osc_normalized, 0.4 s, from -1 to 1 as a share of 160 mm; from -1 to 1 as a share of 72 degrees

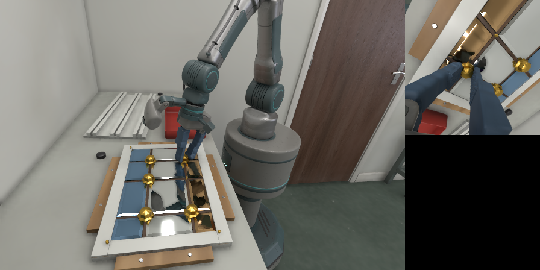R 398 269 32, 18 8 -98, 89 40 20, 22. Base. Camera 440 808 405, -17 -86 -48, -99 15 8

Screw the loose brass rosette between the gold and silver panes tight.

[0.003, -0.012, 0.000, 0.001, 0.000, -0.121, 1.00, 0.000, 0.000, 0.000]
